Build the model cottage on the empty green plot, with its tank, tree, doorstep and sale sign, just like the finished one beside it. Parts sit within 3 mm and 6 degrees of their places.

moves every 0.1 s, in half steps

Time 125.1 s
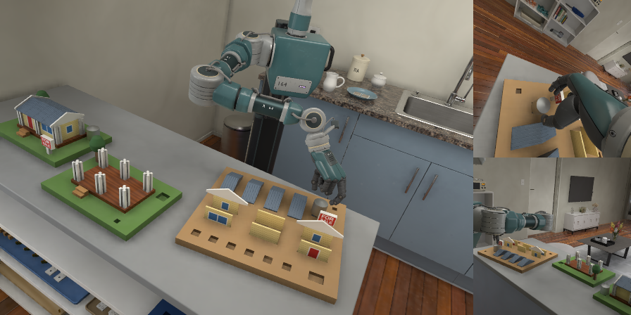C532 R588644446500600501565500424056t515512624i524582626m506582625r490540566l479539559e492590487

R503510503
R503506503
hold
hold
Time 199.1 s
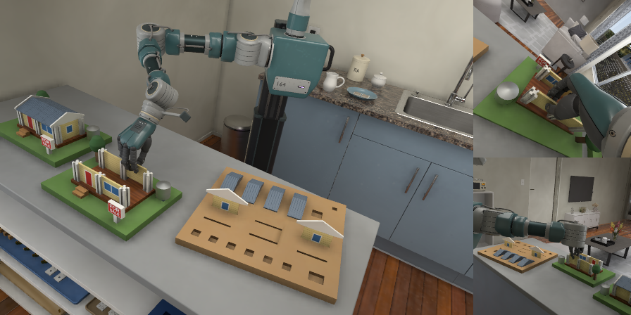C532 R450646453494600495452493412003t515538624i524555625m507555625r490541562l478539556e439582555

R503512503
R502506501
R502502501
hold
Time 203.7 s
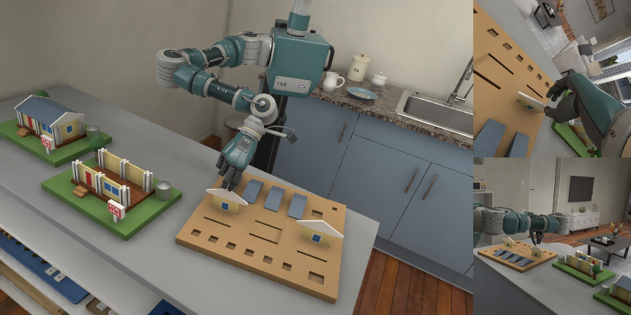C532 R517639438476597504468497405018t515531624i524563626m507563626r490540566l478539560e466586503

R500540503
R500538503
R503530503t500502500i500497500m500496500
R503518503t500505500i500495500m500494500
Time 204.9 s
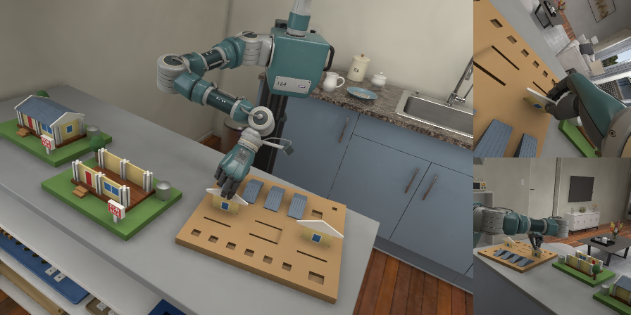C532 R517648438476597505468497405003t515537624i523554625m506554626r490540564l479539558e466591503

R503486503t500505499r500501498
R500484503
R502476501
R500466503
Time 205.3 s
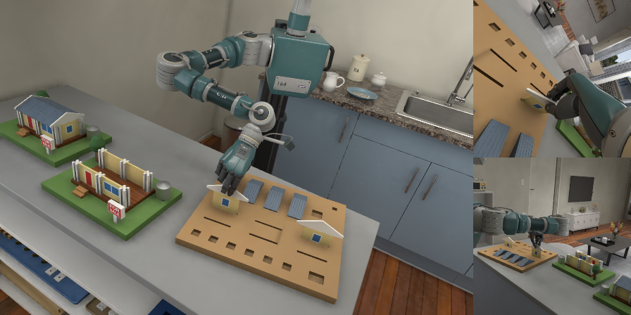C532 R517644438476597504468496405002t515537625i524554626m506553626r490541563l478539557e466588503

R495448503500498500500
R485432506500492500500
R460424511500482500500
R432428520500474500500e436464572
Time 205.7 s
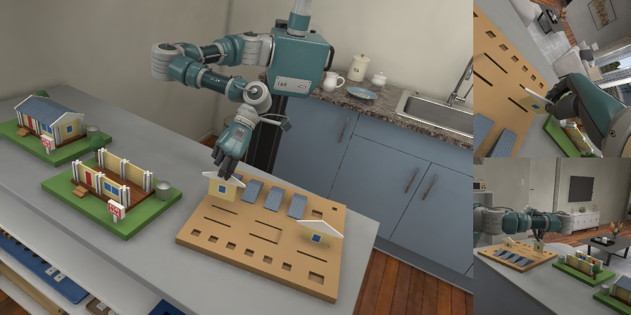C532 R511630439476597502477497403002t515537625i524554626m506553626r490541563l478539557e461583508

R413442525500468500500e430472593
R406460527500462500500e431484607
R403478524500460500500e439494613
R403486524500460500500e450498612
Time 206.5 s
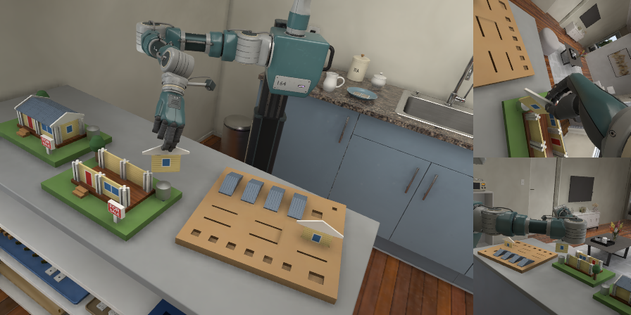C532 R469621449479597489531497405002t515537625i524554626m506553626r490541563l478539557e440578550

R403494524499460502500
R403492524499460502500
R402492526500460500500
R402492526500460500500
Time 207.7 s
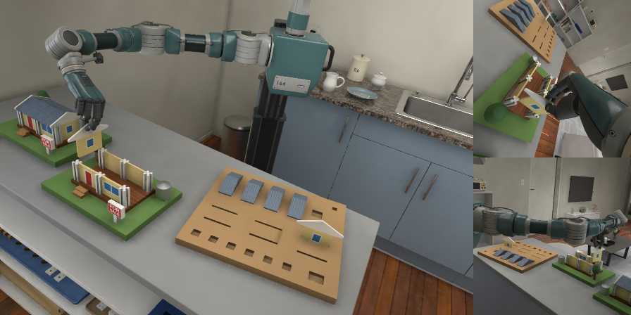C532 R416621460492597477587496450002t515537625i524554626m506553626r490541563l478539557e440579548

R499510504
R502506504
R503504503500500500500
hold
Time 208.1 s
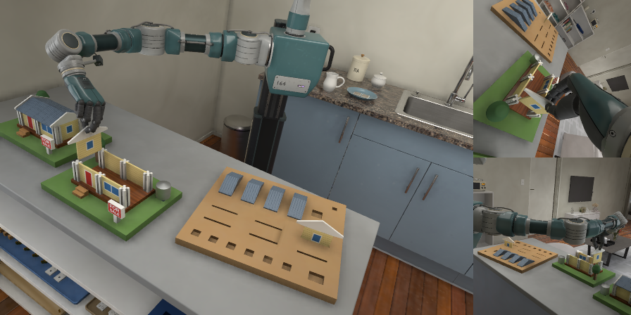C532 R416622460491597477587496451002t515537625i524554626m506553626r490541563l478539557e440579548

hold
hold
hold
R503496503
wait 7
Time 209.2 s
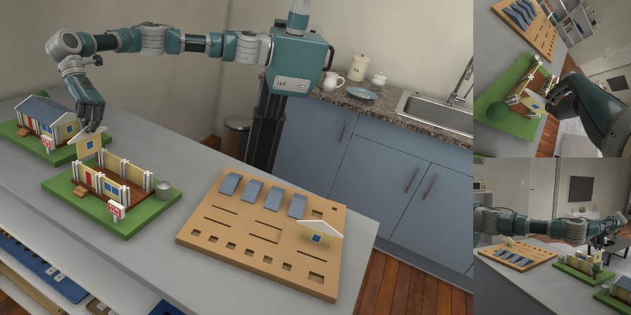C532 R416622460491597478587496451002t515537625i524554626m506553626r490541563l478539557e440579548

R505498504500498500500
R505498504498498499500
R503498503497498500500
R502498504497498500500
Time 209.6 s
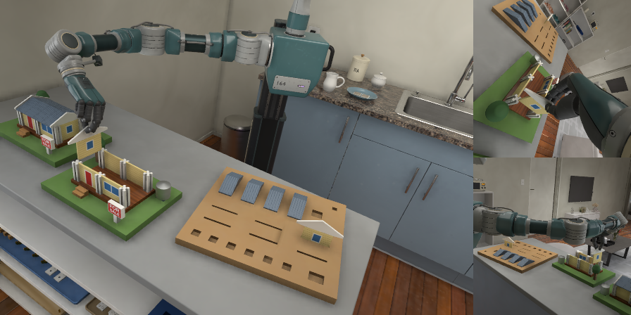C532 R416622460492597476588496452002t515537625i524554626m506553626r490541563l478539557e440579548

R503498503498496499500
R503498503498496499500
R505500504497496500500
R503502505497498500500
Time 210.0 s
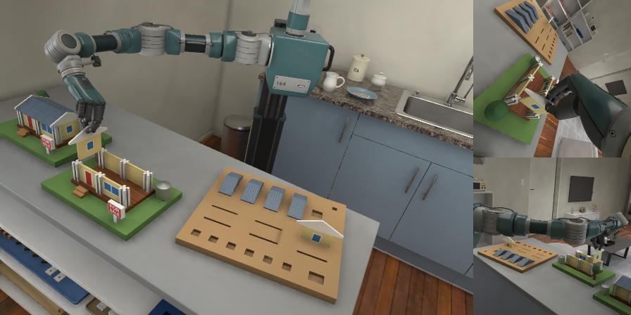C532 R416622460493597475589495454002t515537625i524554626m506553626r490541563l478539557e440579548

R502504504
R503506503
R504508501
R503508503
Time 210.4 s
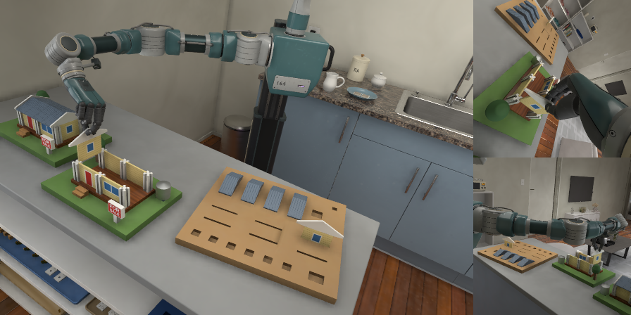C532 R416624460493596474589494454002t515537625i524554626m506553626r490541563l478539557e440580548

R503508503
hold
hold
hold
R503500503
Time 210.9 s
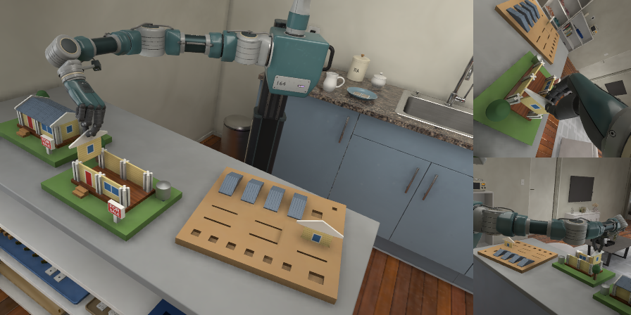C532 R416625460493596474589494454002t515537625i524554626m506553626r490541563l478539557e440580548

R503506503
R503518503
R502530504
R502538504
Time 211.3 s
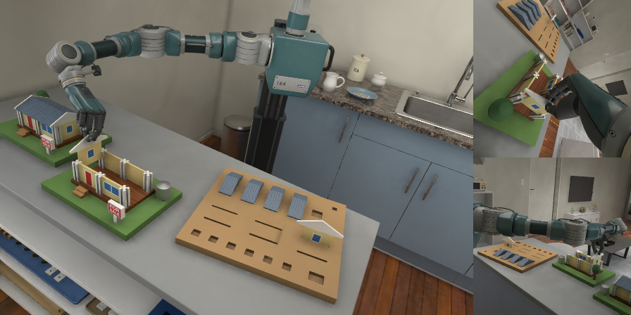C532 R416629460493596474589494454002t515537625i524554626m506553626r490541563l478539557e440581548

R503538503
R505530504
R503520503
R503512503
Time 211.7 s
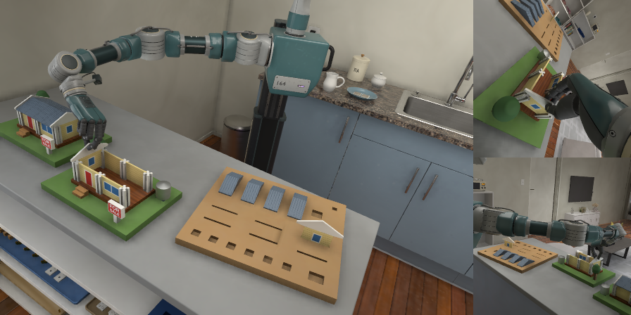C532 R416637460493596474589494454002t515537625i524554626m506553626r490541563l478539557e440582548

R503506503
hold
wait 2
R503500503t500502499i500499499m500499499
R503502503t501500500i500499500m500499500
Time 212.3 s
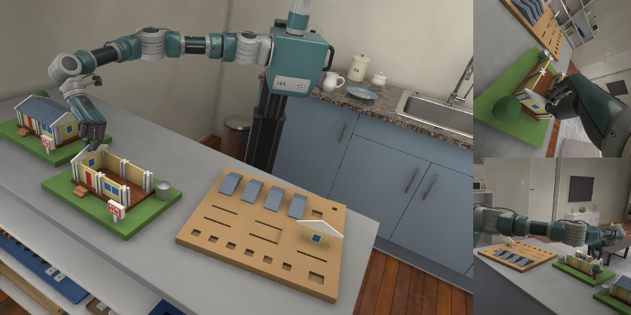C532 R416637460493596474589494454002t515536625i524554626m506553626r490541563l478539557e440582548

Rt500499500i500501500m500501500
Rt500499500i500502500m500502500
R505498504500498500500t500498500i500503500m500503500
Rt500497500i500503500m500503500
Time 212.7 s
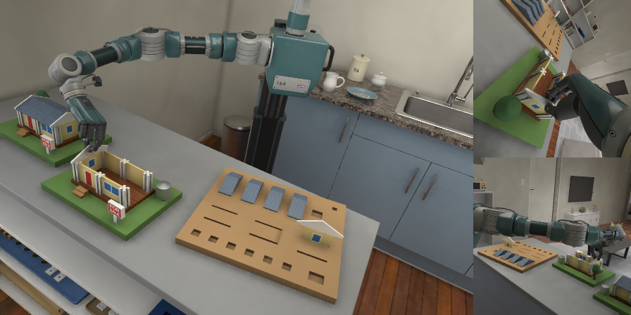C532 R416638460493596474589494455006t515535625i524556626m506555626r490541563l478539557e440583548

Rt500493500i500509500m500509500r500500501l500500501
Rt500496500i500507500r500500502l500500502
Rr500500502
Rt500501500r500500502l501500502
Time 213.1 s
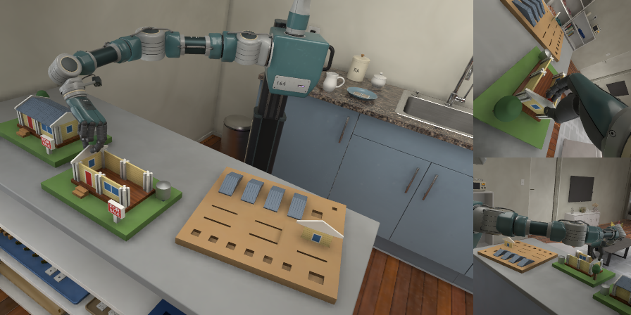C532 R416638460493596474589494455019t515529625i524563626m506564626r490541564l478539558e440583547

R503496503m500500499
R503484503i500500499
R507470501500502500500
R524458496500506500500
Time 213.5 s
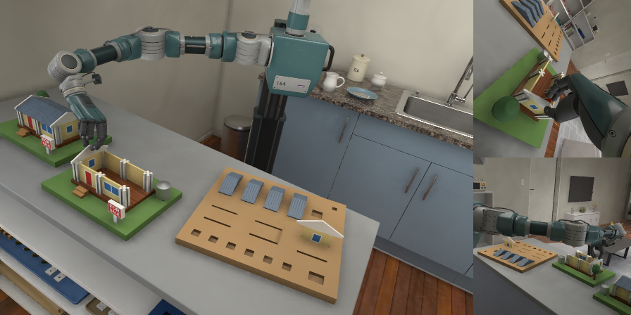C532 R416635460493596474589494455018t515530625i524563625m506564625r490541566l479539559e440582548

R543456491501510498500
R574468482501518498500
R598484474503524497500
R612494470503526497500
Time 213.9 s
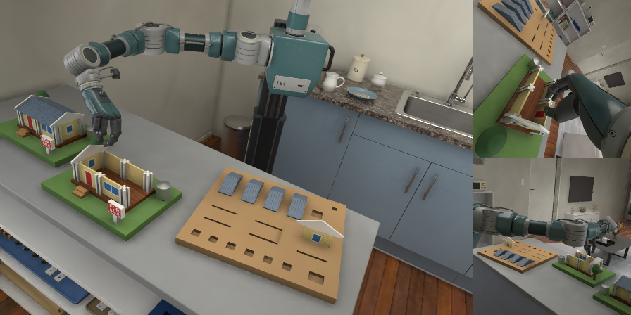C532 R427629457492597476584494446018t515530625i524563625m506564625r490541566l479539559e439580555

R615498470504528495500
R614500471502528494500
R614500471502528494500
R614500471503528497500
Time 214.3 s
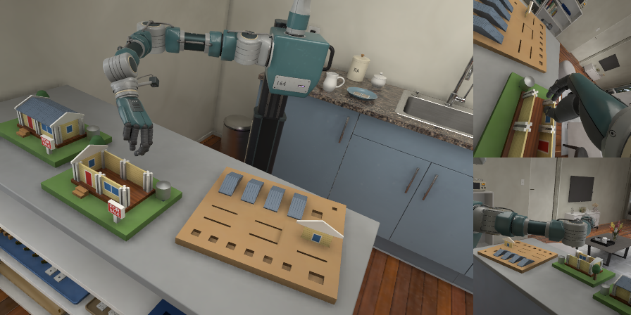C532 R454629450490598481570493429018t515530625i524563625m506564625r490541566l479539559e439580556

R615502470503528497500
R615502470504528495500e505504455
R615502470504528495500e509502445
R612500470504528495500
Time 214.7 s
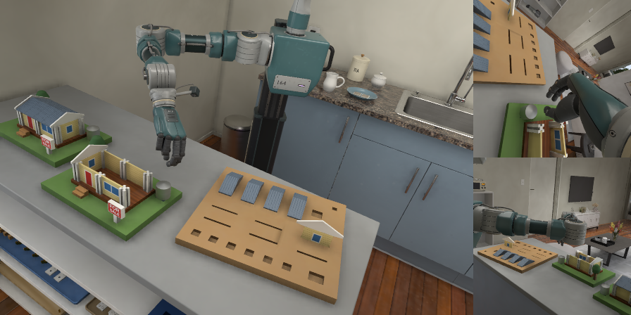C532 R477630444489598486554494416018t515530625i524563625m506564625r490541566l479539559e440581546

R612502470504528495500
R614502471501528496500
R614502471501528496500
R614502471501528496500
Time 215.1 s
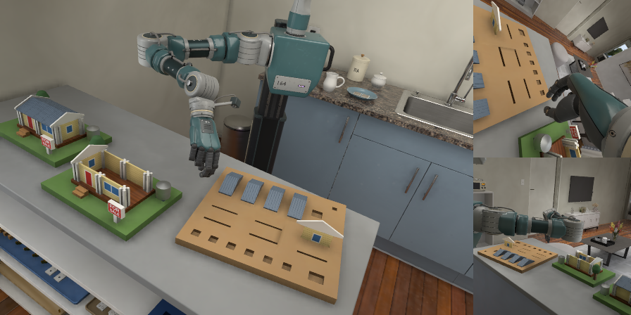C532 R501630437490599490536495407018t515530625i524563625m506564625r490541566l479539559e446583530

R612502470501528496500e552510408
R612502470499528494500e559508409
R611502472499528494500e569510409
R612504473499528494500e576514413
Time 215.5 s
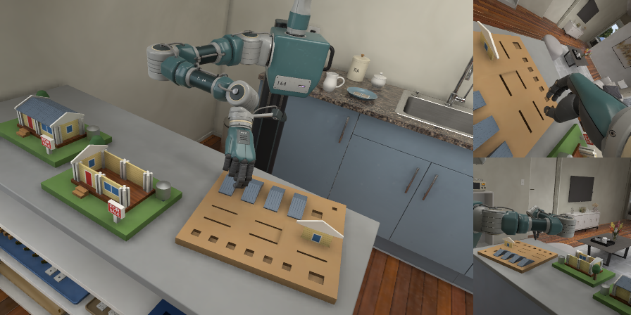C532 R525631431492599493516495401018t515530625i524563625m506564625r490541566l479539559e459586510

R612502473499528494500e588508414
R612502473499528494500
R612500473499528494500
R612502473501528496500
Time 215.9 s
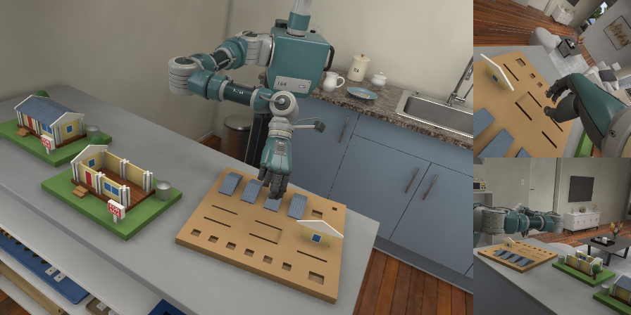C532 R548632425495600495495495400018t515530625i524563625m506564625r490541566l479539559e479588493

R611504472501528496500e616506443
R611506472498526496500e619502452
R607506473498526496500e620506463
R589510479498522496500e601508477
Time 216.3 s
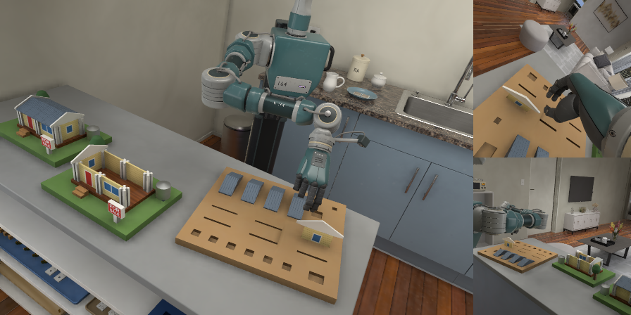C532 R572633419497600496475496403018t515530625i524563625m506564625r490541566l479539559e505589483

R565512486500516497500
R535514492498508499500
R514514499
R502512501
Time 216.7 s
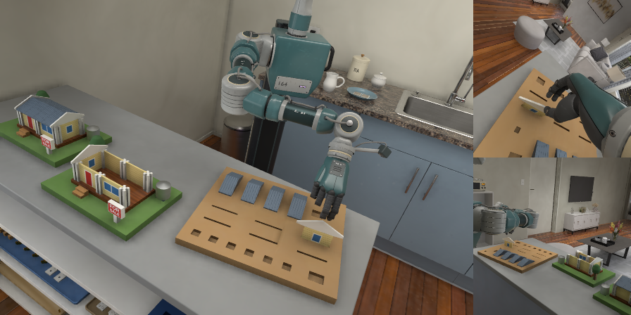C532 R581636416498600496467496406018t515530625i524563625m506564625r490541566l479539559e515591481

R502508501500500500500
hold
hold
hold
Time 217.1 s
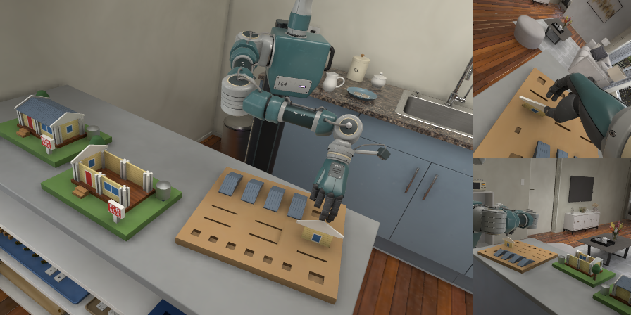C532 R581638416498600496467496406018t515530625i524563625m506564625r490541566l479539559e516591481

hold
hold
hold
R500500503
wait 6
R503504503
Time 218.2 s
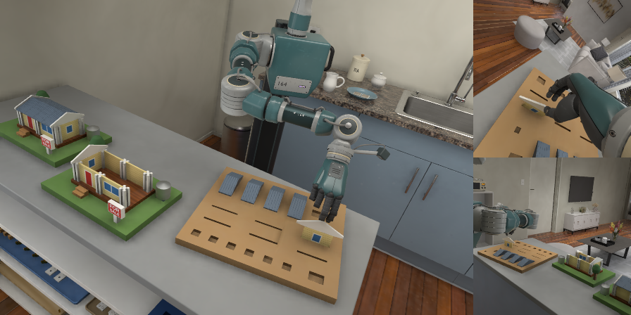C532 R581638416498600496467496406018t515530625i524563625m506564625r490541566l479539559e515591481

R503512503
R502528501
R502538501
R500538503
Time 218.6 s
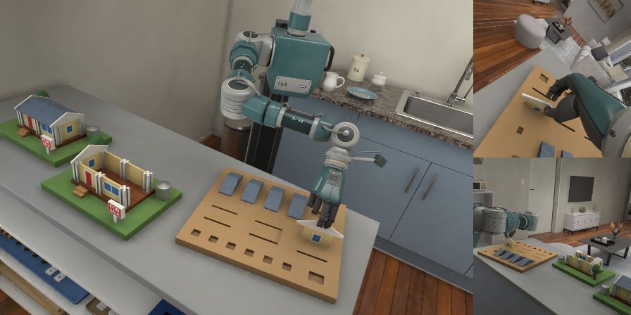C532 R581643416498600496467496406018t515530625i524563625m506564625r490541566l479539559e516594482

R502530504t500504499i500498500m500498500
R502518501t500506499i500496500m500495500
R502510501t500505500
Rt500503500i500496500m500495500
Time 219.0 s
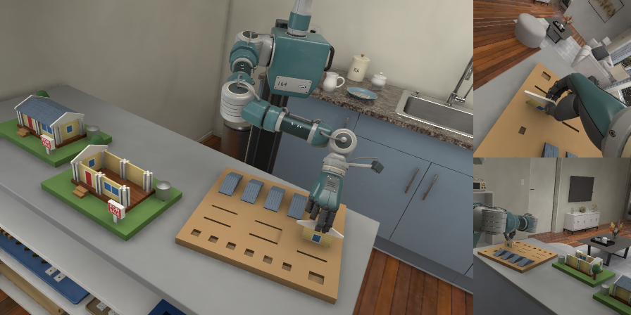C532 R581648416498600496467496406009t515536624i524560625m506559625r490541566l479539559e516597482

R502500504t500503500i500496500m500495500
Rt500504500i500496500m500495500
Rt500504500i500496500m500495500
Rt500499500i500496500m500500499
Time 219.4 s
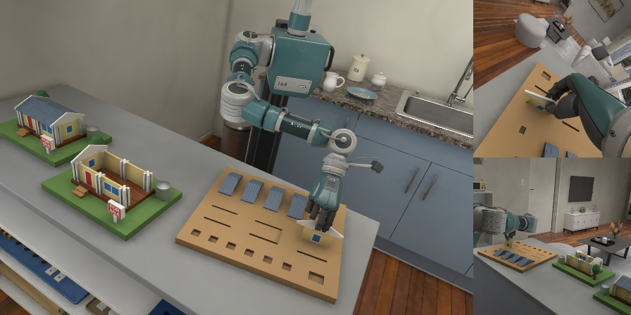C532 R581648416498600496467496406003t515538625i524556625m506555626r490541566l479539559e516597482

R502500501i499495500m500500499
Rt500506499i499499500m500497499
Rt500507498r500500498l500500498
Ri500501499r500500497
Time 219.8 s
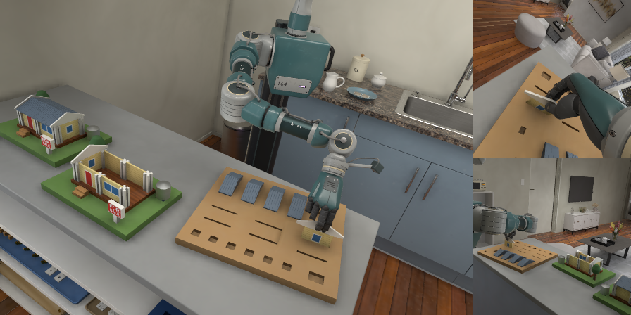C532 R581648416498600496467496406002t515538625i524555626m507555626r490541564l479539558e516597482

Ri500499499l500500498
Rt500504499r500500498l500501498
hold
R503494503
R503490503
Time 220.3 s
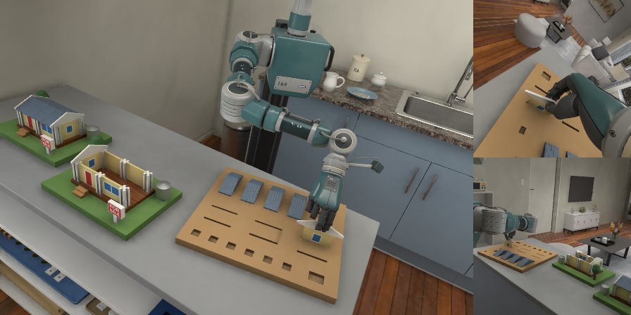C532 R581647416498600496467496406002t515538625i524555625m507555626r490541562l478540556e516597482

R502486501
R500486503
R500488503e498490499
R500488503e500488497
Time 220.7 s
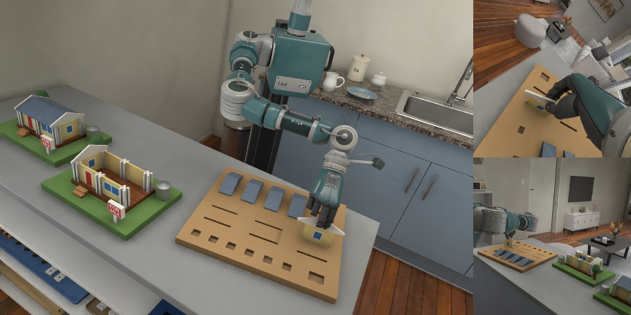C532 R581645416498600496467496406002t515538625i524555625m507555626r490541562l478540556e516595482

R495476503500498500500t501504499m499496498
R482464506500494500500
R454462509500486500500
R426466515501478498500
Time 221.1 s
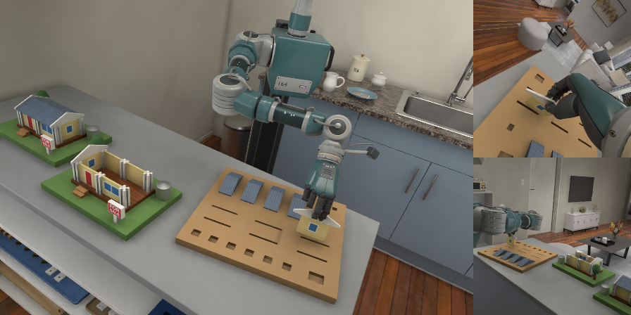C532 R574639417499600496474496403002t516538625i524555625m506554625r490541562l478540556e509592482

R402470519501470498500e382484531
R393474521500466500500e374484544
R391476523500464500500e379484554
R391480523500464500500
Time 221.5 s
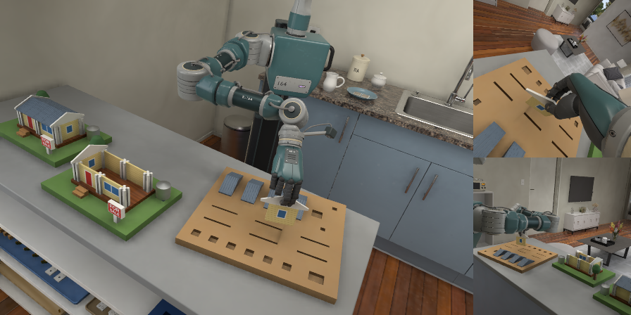C532 R551633421500600496499496400002t516538625i524555625m506554625r490541562l478540556e483589491

R393480521500464500500
R391482523502466501500
R390482521500466500500
R390482521500464500500
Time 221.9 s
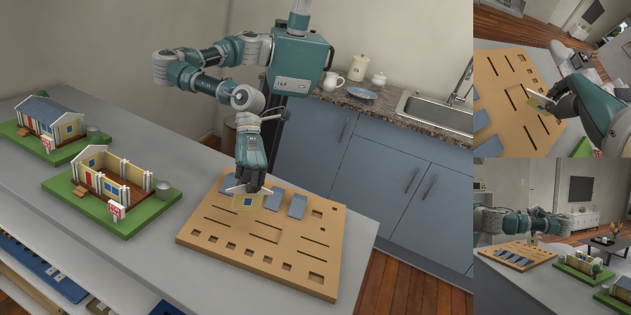C532 R527630425501600496525496403002t516538625i524555625m506554625r490541562l478540556e462587506

R390480521500464500500e438480573
R390480521500464500500t499504499
R390480521500464500500
R391482523502464501500
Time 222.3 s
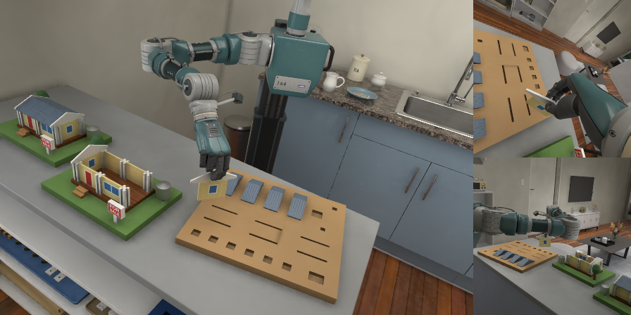C532 R503625429502600496549495413002t515537625i524555625m506554625r490541562l478540556e450584522

R391482523502464501500
R391482523500464500500
R390480521500464500500
R391482523500462500500
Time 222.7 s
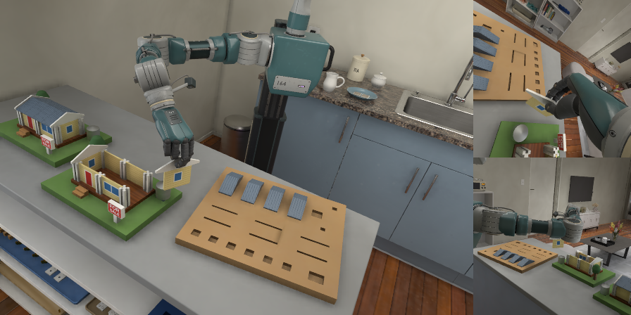C532 R479622433503600497570496428002t515537625i524555625m506554625r490541562l478540556e446584530

R391484523500462500500
R394486522502464501500
R412490519500470503500e510494478
R436496515499476502500e510490478
